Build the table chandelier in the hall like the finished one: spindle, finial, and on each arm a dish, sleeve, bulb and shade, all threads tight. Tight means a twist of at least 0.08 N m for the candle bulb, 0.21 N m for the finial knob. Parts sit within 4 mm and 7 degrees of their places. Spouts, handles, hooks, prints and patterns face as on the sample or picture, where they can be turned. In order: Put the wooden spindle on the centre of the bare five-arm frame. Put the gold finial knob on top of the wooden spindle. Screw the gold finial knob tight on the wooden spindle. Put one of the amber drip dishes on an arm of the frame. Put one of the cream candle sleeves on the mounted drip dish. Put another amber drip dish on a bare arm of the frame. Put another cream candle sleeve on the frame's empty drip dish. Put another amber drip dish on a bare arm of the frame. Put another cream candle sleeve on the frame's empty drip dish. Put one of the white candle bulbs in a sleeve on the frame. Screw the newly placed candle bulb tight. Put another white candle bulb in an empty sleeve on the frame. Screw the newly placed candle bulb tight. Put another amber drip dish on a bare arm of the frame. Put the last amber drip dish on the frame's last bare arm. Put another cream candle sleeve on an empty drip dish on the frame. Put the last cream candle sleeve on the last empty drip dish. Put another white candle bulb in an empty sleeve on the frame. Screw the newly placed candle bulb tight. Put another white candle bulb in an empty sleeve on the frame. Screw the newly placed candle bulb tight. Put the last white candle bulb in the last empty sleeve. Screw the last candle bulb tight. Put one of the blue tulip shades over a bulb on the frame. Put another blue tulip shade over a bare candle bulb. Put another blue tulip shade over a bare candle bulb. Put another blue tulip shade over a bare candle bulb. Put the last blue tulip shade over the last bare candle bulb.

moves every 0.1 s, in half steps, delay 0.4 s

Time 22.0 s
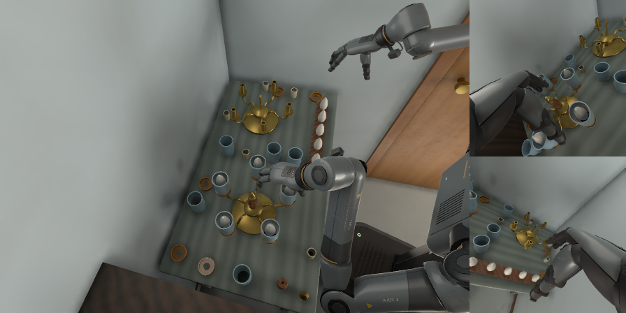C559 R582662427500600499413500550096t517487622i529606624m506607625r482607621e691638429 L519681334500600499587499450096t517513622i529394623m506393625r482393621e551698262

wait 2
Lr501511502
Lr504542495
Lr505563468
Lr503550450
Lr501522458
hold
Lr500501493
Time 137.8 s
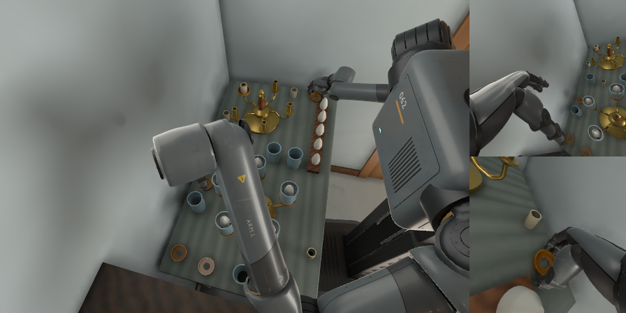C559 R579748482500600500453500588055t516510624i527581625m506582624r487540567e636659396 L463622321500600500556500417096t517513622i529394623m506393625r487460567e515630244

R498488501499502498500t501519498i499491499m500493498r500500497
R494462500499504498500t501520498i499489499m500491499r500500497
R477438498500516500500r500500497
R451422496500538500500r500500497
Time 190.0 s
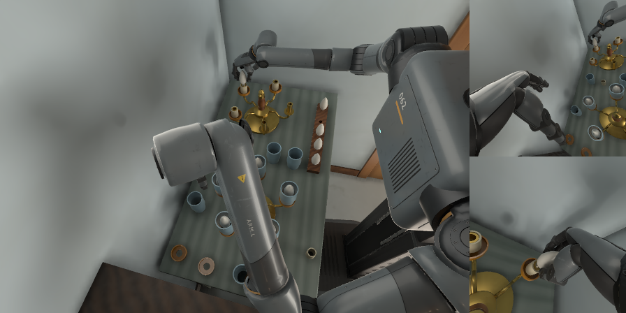C559 R491708477500600499421500562026t516525623i526569624m506566623r487540559e593657428 L463622321500600500556500417096t517513622i529394623m506393625r487460567e515630244

R496498501500588500500t503514497r500501499
R496498501499572498500
R496498501501546498500
hold
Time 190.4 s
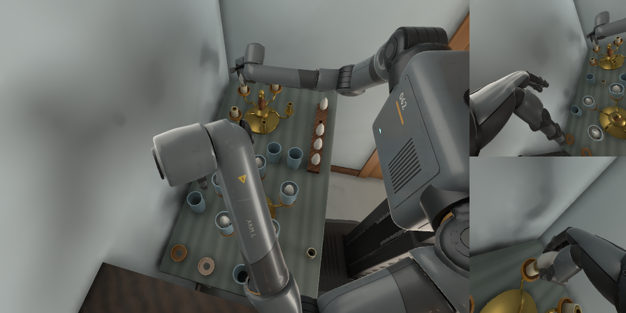C559 R491708477499600500486500599026t515524623i525568624m506565623r487541558e578664417 L463622320500600500556500417096t517513622i529394623m506393625r487460567e515630244

R498498501
Rt505515497r500501499
Rt505513498i500495499
Rt502506499i500498499m500499499r500501500
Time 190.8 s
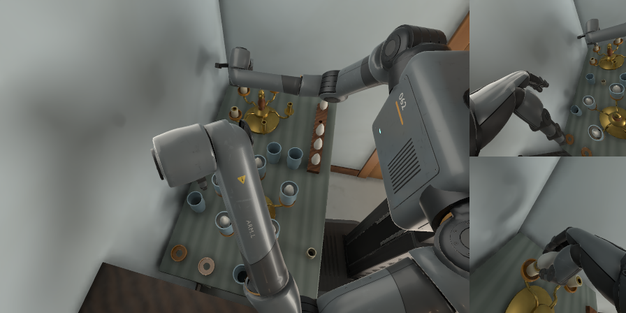C559 R490708477500600501521499598026t514524623i525568625m506565623r487542557e567664413 L463622320500600500556500417096t517513622i529394623m506393625r487460567e515630244

R497498503498496499500t499500500i500500499m500501500r500499501
R497498503498490499500t499499500i500501500m500501500
R498500501499486498500t500499499i500502500m500502500
R500500500500472500500t501499499i500503500m500502500e531500512
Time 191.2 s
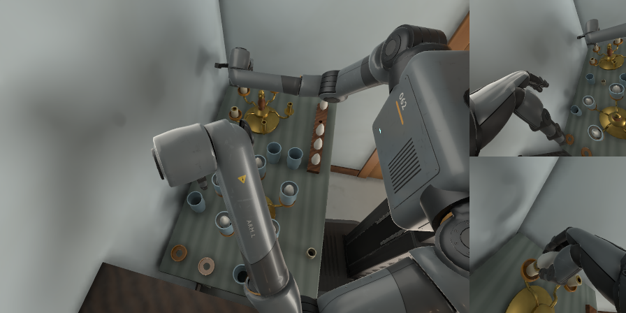C559 R490708477500600501521499598026t515524623i525568625m506566623r486543556e567664413 L463622320500600500556500417096t517513622i529394623m506393625r487460567e515630244

R502500499500454500500t501497500i500504500m500504500
R502500499499432498500t502494501i501506501m500507501r500499504
R502502501498412499500m500507501r500498506
R501500502498404501500t501498500i500503500r500498506e579482544
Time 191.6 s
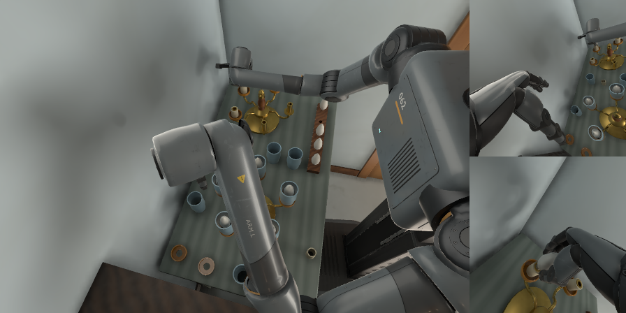C559 R490708477500600501503499600033t514521623i526571624m506568623r487542557e571664415 L463622321500600500556500417096t517513622i529394623m506393625r487460567e515630244

R501500502498402501500r500500505
R500500500499400498500t501501500r500500504
R500498500500400500500
R500500500498402501500r500500501
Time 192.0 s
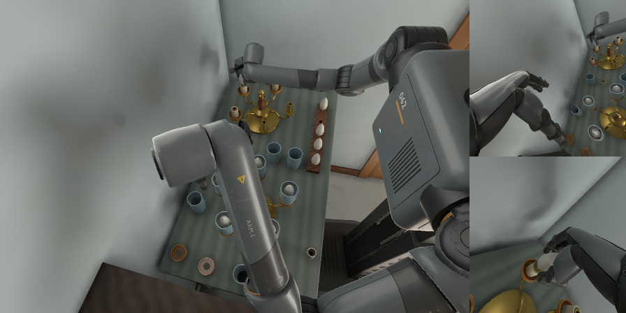C559 R490708477500600500441500581043t516516624i526576625m506576624r487540563e586662422 L463622321500600500556500417096t517513622i529394623m506393625r487460567e515630244

R501500502498404499500
R499498502498406499500
R499498502498408501500
R496496499496414501500
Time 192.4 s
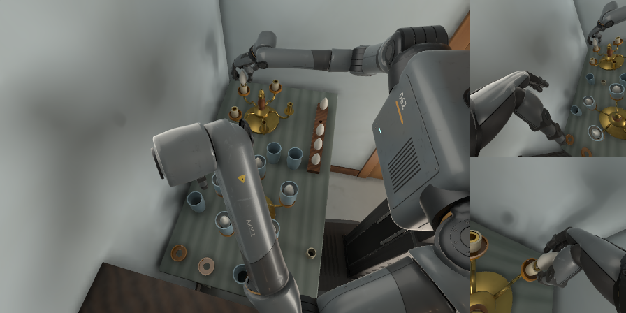C559 R490708477501600501404501528043t517517624i526577625m506576624r487540566e594651434 L463622321500600500556500417096t517513622i529394623m506393625r487460567e515630244

R497496497496426501500
R499496496498450501500
R499498498498478499500
R502498499499494498500
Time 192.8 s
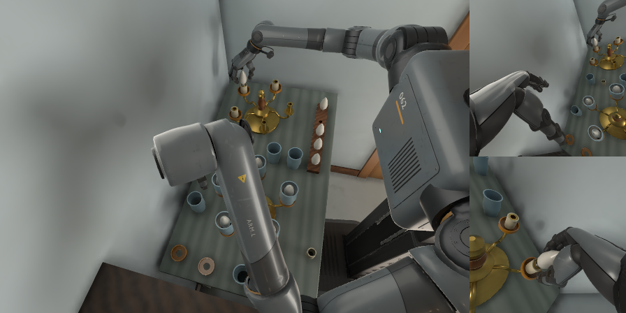C559 R490708477500600501408501461043t517517624i526577625m506576624r487540566e582642440 L463622321500600500556500417096t517513622i529394623m506393625r487460567e515630244

hold
hold
R500500500500504500500t500506500i499495500m500495500
R500500500500508500500t500511500i499489500m500489500
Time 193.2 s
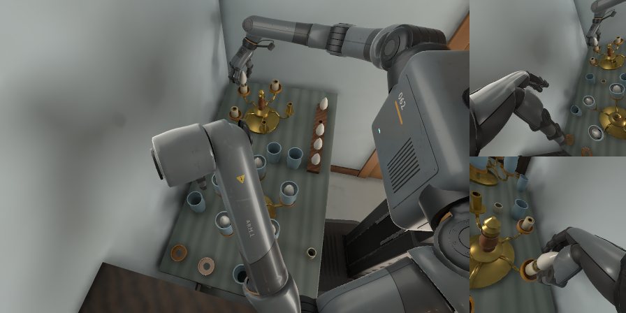C559 R489708477500600500419500441043t517517624i526577625m506576624r487540566e573639440 L463622321500600500556500417096t517513622i529394623m506393625r487460567e515630244

R500500500500508500500t500512500i499488500m500489500
R500498500500512500500t500502500i500499500m500499500
R500500500500530500500t501506498i500499499m500501499r500501498
R501500502500552500500t501512496i500496498m500498498r500500497
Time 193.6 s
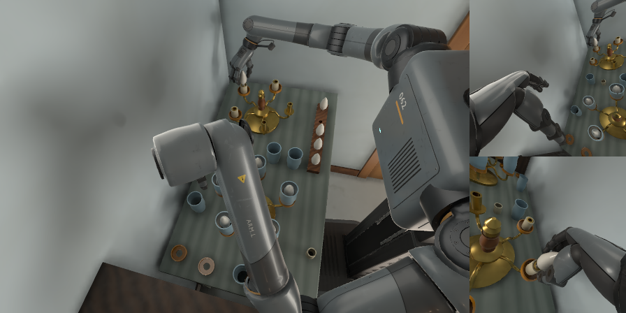C559 R490708477500600500418500443032t517522624i526571625m506571624r487540566e575640440 L463622321500600500556500417096t517513622i529394623m506393625r487460567e515630244

R502500499500572500500t502513496i500494498m500496498r500500497e572524491
R501500498501588502500t502513497i499492498m500495499r500500497e567544474
R499498498501594502500i499491498r500500497
R499498498501594502500r500500497e529554456
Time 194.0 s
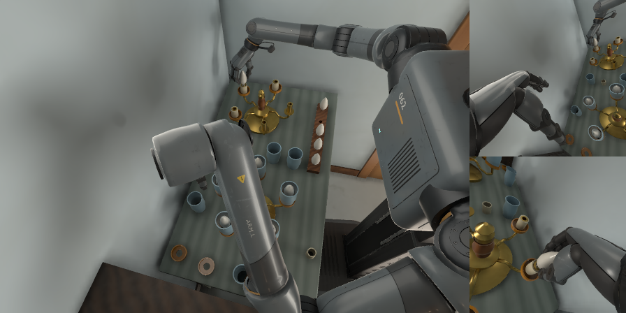C559 R490708477501600500404501471026t517526623i526570624m506567623r487540564e582642440 L463622321500600500556500417096t517513622i529394623m506393625r487460567e515630244

R498498499502596501500r500500497
R498498499502600501500
R498498499502602501500r500501498
R498498499502600499500
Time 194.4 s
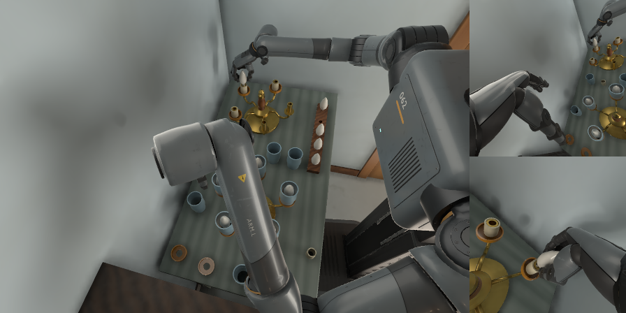C559 R491708477501600499405501531025t517526623i526569624m506566623r487540561e594652433 L463622321500600500556500417096t517513622i529394623m506393625r487460567e515630244

R496498499502600499500
R496498501502600499500t502514497i499493499r500501499
R496498501502588499500
R496498501502570499500
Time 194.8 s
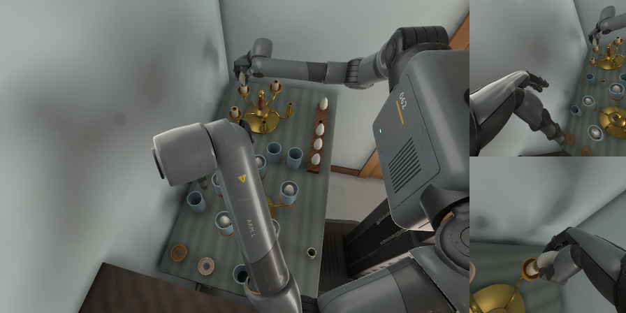C559 R491708477500600499460500592025t516525623i526569624m506565623r487541558e586663420 L463622321500600500556500417096t517513622i529394623m506393625r487460567e515630244

R496498501499542498500
R498498501499516498500
hold
Rt505514497r500501499
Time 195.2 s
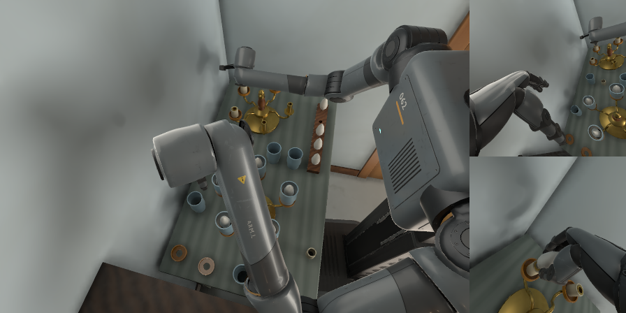C559 R490708477499600500518500598026t515525623i525568625m506565624r487542557e569664413 L463622320500600500556500417096t517513622i529394623m506393625r487460567e515630244

Rt504512498i500495499m500498499
R496498501499498498500t501505499i500498499m500499499
R497498503499494498500t499500500i500501500m500501500r500499501
R499498502500490500500t499499500m500501500
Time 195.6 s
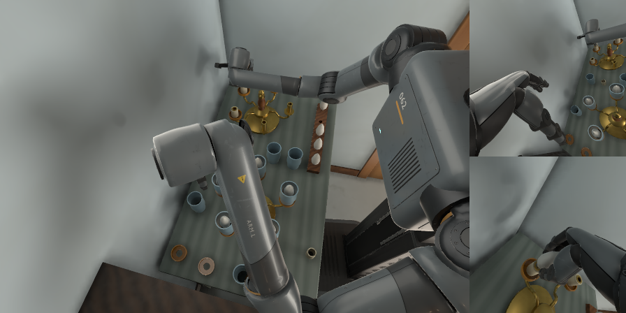C559 R491708477500600500521500598026t516525623i525568625m506565624r486543557e567664412 L463622320500600500556500417096t517513622i529394623m506393625r487460567e515630244

R498500501500486500500t500499500i500502500m500502500
R500500500499470498500t500499500i500503500m500502500e531502514
R500500500499450498500t501497500i500505500m500505500
R502500499499428498500t502494500i501506500m500508501r500499504
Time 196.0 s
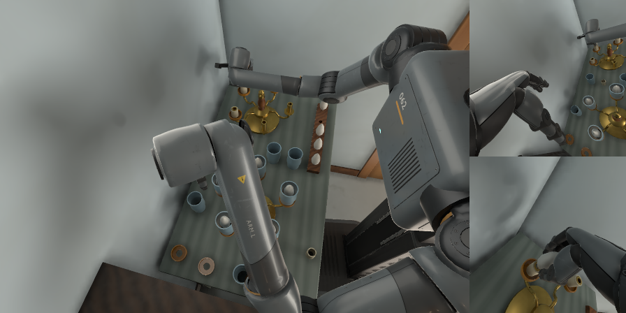C559 R490708477499600500516500599030t514522624i526569625m506567624r487542557e568664413 L463622321500600500556500417096t517513622i529394623m506393625r487460567e515630244

R502500499498412499500t502495500r500499505
R502500501498404501500t501498500i500502500r500499506e579480544
R501500502498400501500r500499505
R500502500500400500500m500501500r500499504
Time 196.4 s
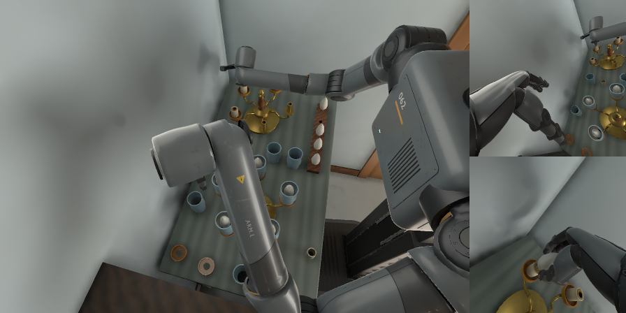C559 R490708477501600501481500598038t515519624i526574625m506572624r487542558e578665416 L463622321500600500556500417096t517513622i529394623m506393625r487460567e515630244

R498500501498400501500
R498500501498402501500r500500501
R501498502498404501500
R501498502498406499500
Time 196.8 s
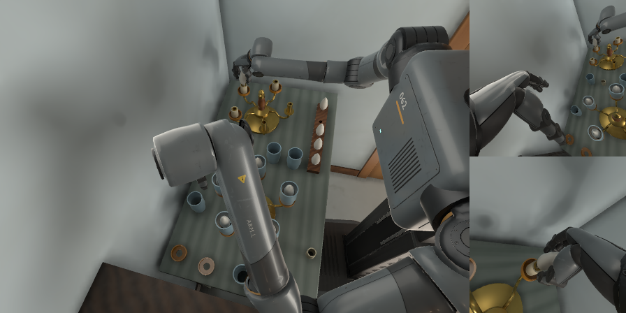C559 R490708477501600501420500560043t516517624i526576625m506576625r487540565e592658427 L463622321500600500556500417096t517513622i529394623m506393625r487460567e515630244

R499498502498406499500
R496496501498416501500
R495496497498428501500
R499496496498452501500
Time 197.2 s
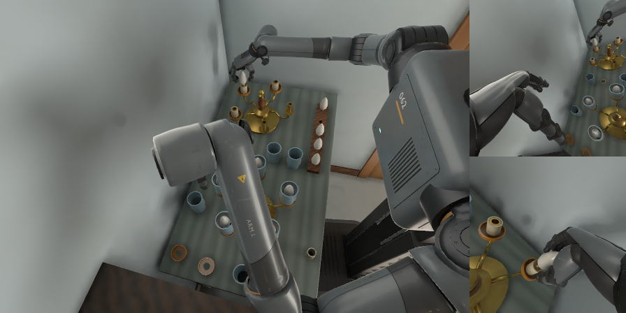C559 R490708477501600501400501491043t516517624i526576625m506577625r487540566e590645438 L463622321500600500556500417096t517513622i529394623m506393625r487460567e515630244

R499496498498480501500
hold
hold
hold
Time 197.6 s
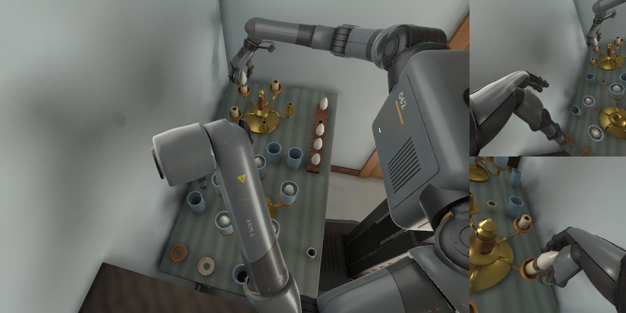C559 R489708477500600501418500442043t516517624i526576625m506577625r487540566e574640440 L463622321500600500556500417096t517513622i529394623m506393625r487460567e515630244

hold
R500500500500504500500t500504500i500497500m500497500
R500500500500506500500t500509500i499491500m500491500
R502500499500508500500t500512500i499488500m500488500
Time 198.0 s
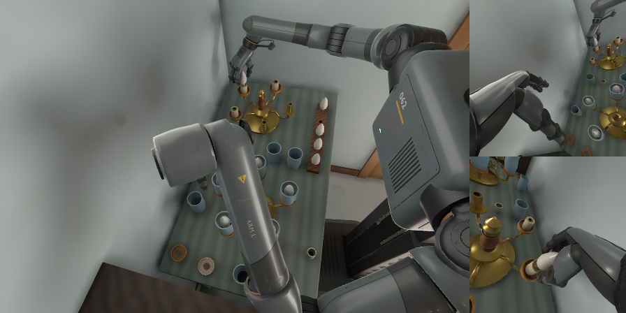C559 R490708477500600500419500441043t516517624i526576625m506577625r487540566e573640439 L463622321500600500556500417096t517513622i529394623m506393625r487460567e515630244

R502500499500512500500t500502500i500499500m500499500
R500500500500530500500t501505499i500498499m500500499r500500499
R500500500500552500500t502511497i500496498m500498498r500500497
R502500499500572500500t502514496i499493498m500495498
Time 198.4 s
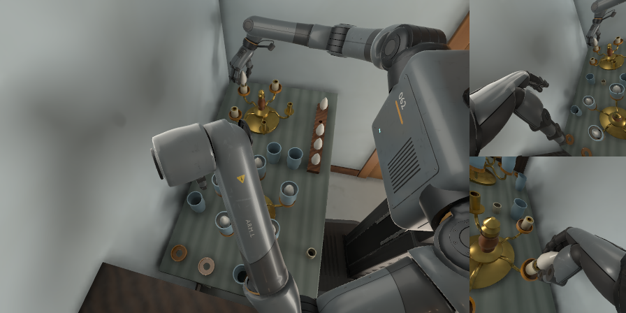C559 R490708477500600500416500445028t516524624i526569625m506567625r487540566e575640440 L463622321500600500556500417096t517513622i529394623m506393625r487460567e515630244

R502500499501584502500t502512497r500500497e571526488
R501498498501588502500t502512497i499491498m500496499r500500497
R499498498501590502500r500500497
R498500499501594502500r500500497e509558452
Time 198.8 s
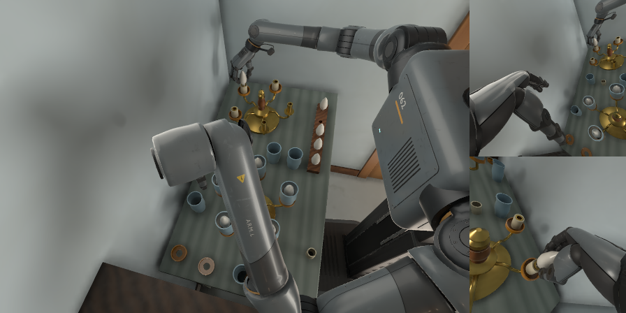C559 R490708477501600500402501478026t516526623i526570624m506567623r487540564e586643440 L463622321500600500556500417096t517513622i529394623m506393625r487460567e515630244

R498498499501598502500r500500497
R498498499502600501500
R498498499502600499500
R498498499502602499500t503514497i499493499r500501499
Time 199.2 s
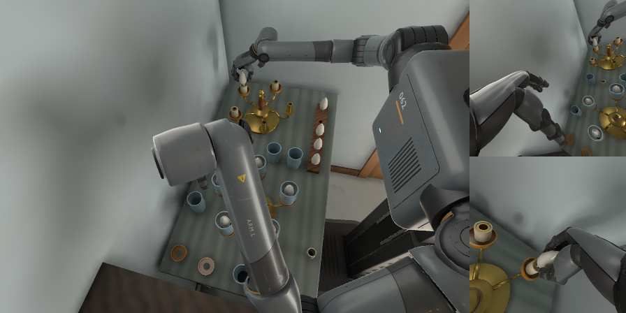C559 R491708477500600499410501544025t516526623i526569624m506566623r487540560e594652433 L463622321500600500556500417096t517513622i529394623m506393625r487460567e515630244

R496498499502600499500
R496498501500590500500e414502471
R498498501500574500500r500501499
R498498501501548498500
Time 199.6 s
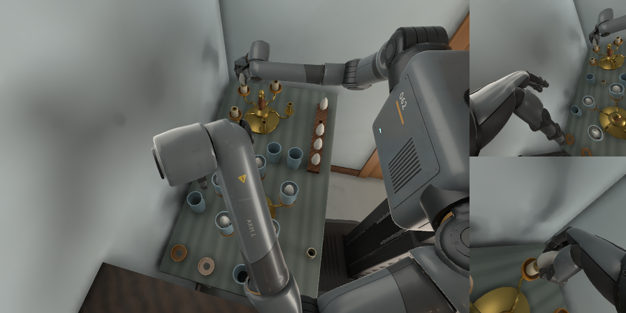C559 R491708477499600500475500597025t516525623i526569625m506565623r487541558e583663420 L463622321500600500556500417096t517513622i529394623m506393625r487460567e515630244

R496498501501520498500
R496498501499506498500
hold
Rt504513497r500501500
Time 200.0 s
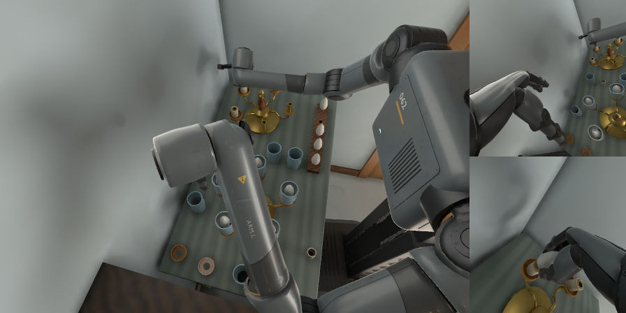C559 R491708477499600500519500598025t515525623i525568625m506565623r487542557e569663415 L463622320500600500556500417096t517513622i529394623m506393625r487460567e515630244

R499498502499498498500t502506499i500497499m500499500
R499498502499494498500t500499500i500501500m500501500r500499500
R499498502500492500500r500499500
R498498501498488501500t500499500i500502500m500502500
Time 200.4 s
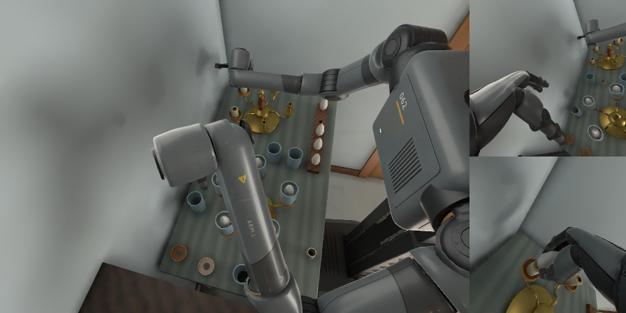C559 R491708476500600501521500598026t515525623i525569625m506566623r486542557e568663415 L463622321500600500556500417096t517513622i529394623m506393625r487460567e515630244

R500500500498474499500t500499500i500503500m500502500
R500502500499456498500t501498500i500504500m500503500
R500502500499434498500t501494500i501506500m500507500r500499504
R502500501499414498500t502495500m500507501r500499505e579492535
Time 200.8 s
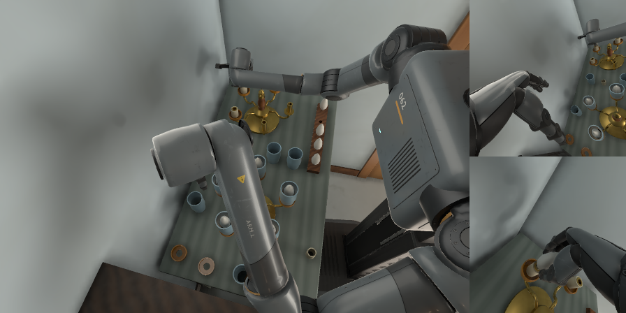C559 R490708477499600500513500599030t515522624i526570625m506568624r487542557e570663415 L463622321500600500556500417096t517513622i529394623m506393625r487460567e515630244

R502500501498404501500t501497500m500505501r500498506
R502500499498400501500r500500506
R500500500498400501500m500501500
R498500501498402501500
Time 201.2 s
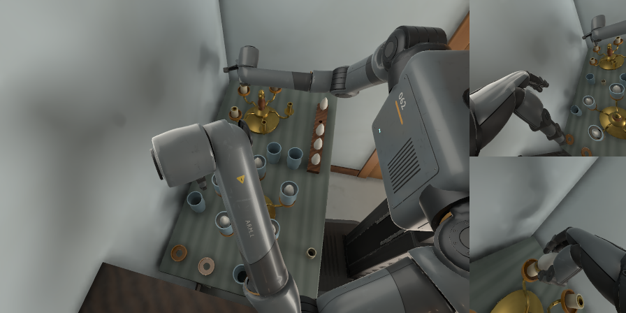C559 R490708477501600501459500591042t516517624i526576625m506575624r487540561e582663420 L463622320500600500556500417096t517513622i529394623m506393625r487460567e515630244

R499500502498404501500r500500501
R501500502500406500500
R501498502499410498500
R499498502498410499500
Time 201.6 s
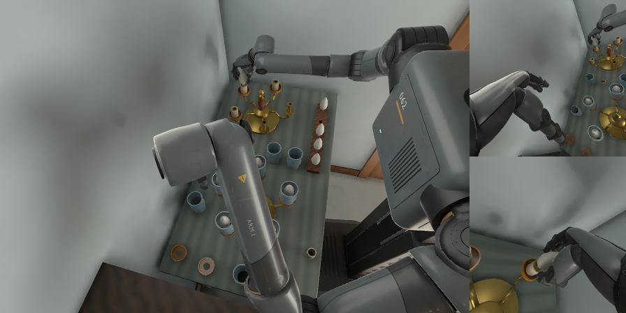C559 R490708477500600500412500547043t516517624i526577625m506576624r487541566e594654431 L463622321500600500556500417096t517513622i529394623m506393625r487460567e515630244

R498496501496414501500
R497496497496424501500
R497498497498442501500
R499498496498470501500
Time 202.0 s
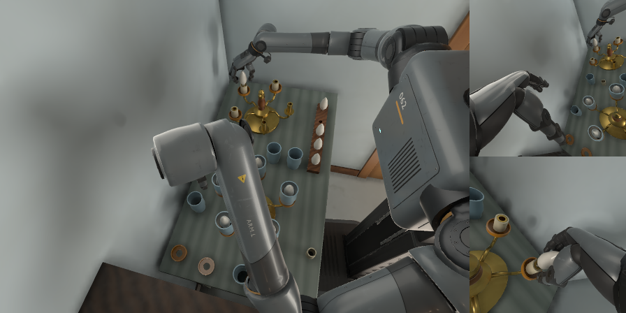C559 R490709477501600501402501480043t516517624i526577625m506576624r487540566e587642440 L463622321500600500556500417096t517513622i529394623m506393625r487460567e515630244

hold
hold
hold
hold
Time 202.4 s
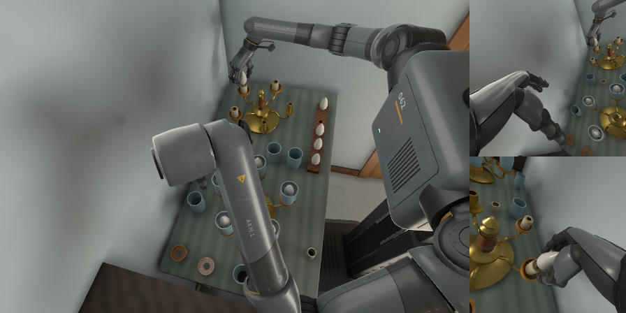C559 R489708477499600500419499441043t516517624i526577625m506576624r487540566e574639440 L463622321500600500556500417096t517513622i529394623m506393625r487460567e515630244

R499500502501504498500t500501500i500499500m500499500
R499500502501506498500t500507500i499493500m500494500
R500500500500508500500t500512500i499488500m500488500
R501500498501512502500t500512500i499488500m500489500
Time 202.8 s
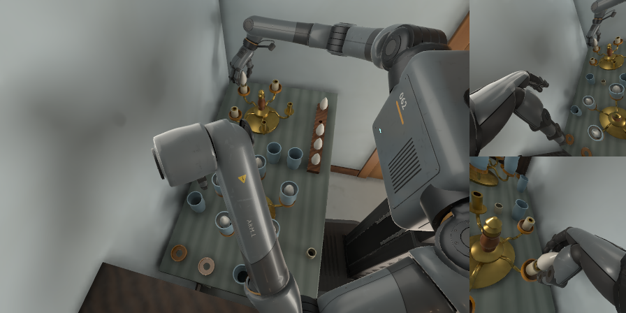C559 R490708477500600500419500442043t516517624i526577625m506576624r487540566e574639440 L463622321500600500556500417096t517513622i529394623m506393625r487460567e515630244

R502498499501530502500t501503499i500499499m500499499
R502500501500552500500t502508498i500498499m500501499r500500498
R502502499500570500500t503513496i500495498m500498498r500500497
R501500498500584500500t502512497i499493498r500500497e567534480
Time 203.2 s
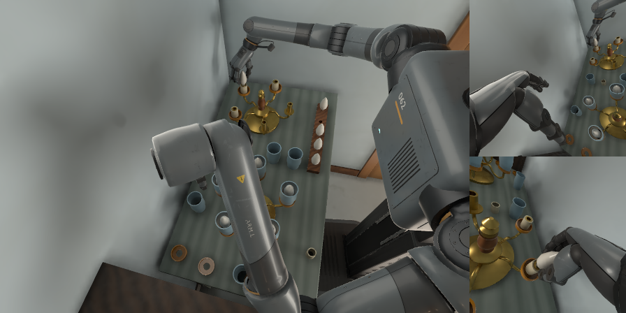C559 R489708477500600500415500447027t516524624i525569625m506566625r487540566e576640440 L463622321500600500556500417096t517513622i529394623m506393625r487460567e515630244

R501498498501588502500t502513497i499490498m500495499r500500497e551550467
R499498498501590502500r500500497
R497498497501594502500r500500497
R498498499501598502500r500500497
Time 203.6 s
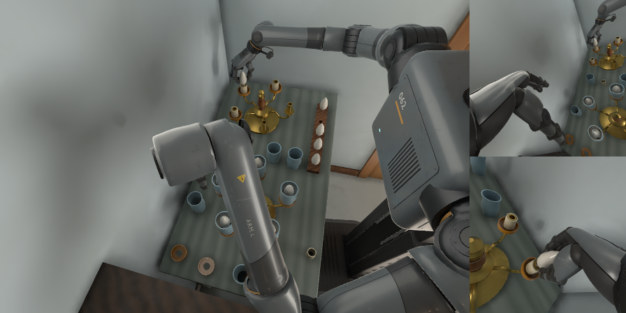C559 R490709477501600500400501503025t516527623i526570625m506567623r487540563e590644439 L463621321500600500556500417096t517513622i529394623m506393625r487460567e515630244

R499498498502600501500i499492498
R498498499502602499500r500501498
R498498499502602499500
R498498499502600499500
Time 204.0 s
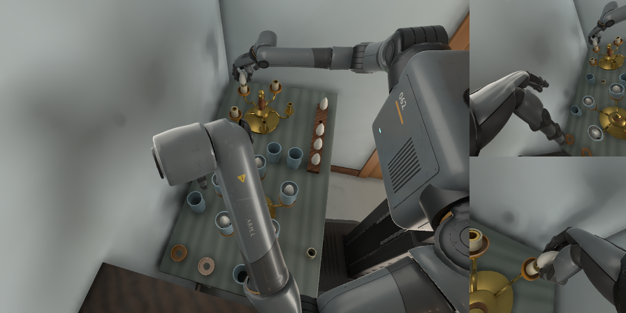C559 R491708477500600499426500567025t516526623i526569625m506565624r487540559e593656429 L463622321500600500556500417096t517513622i529394623m506393625r487460567e515630244

R496498499502590499500r500501499
R496498499502574499500
R498498501499548498500
R498498501499520498500
